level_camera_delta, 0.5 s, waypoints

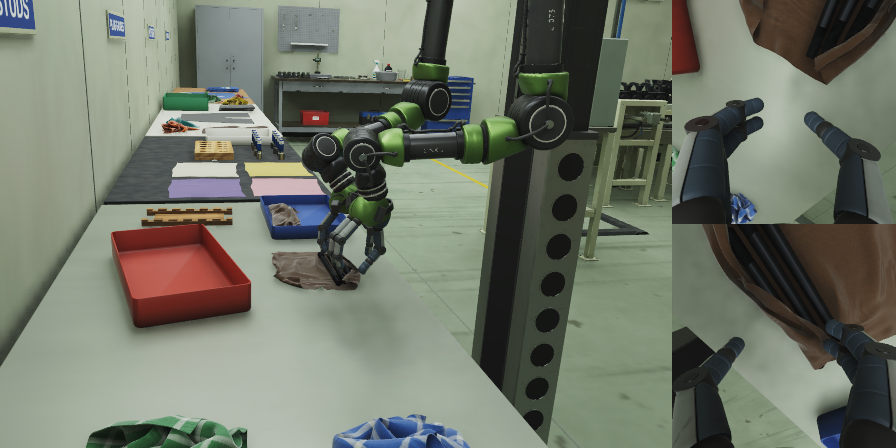R 43 457 1336, 1 100 -6, -95 3 31, 90, tips 0 -54 146, 12 53 147, -12 52 147. L 47 420 1132, -31 94 -15, 84 34 43, 45, tips 0 32 146, 12 -30 146, -12 -30 147. Base. Camera 1316, 1 29 96, 100 -4 0

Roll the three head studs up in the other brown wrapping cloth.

R530500506500500500501t500500500i500500500m500500500 L500500500500500500501t500500500i500500500m500500500 B500500500
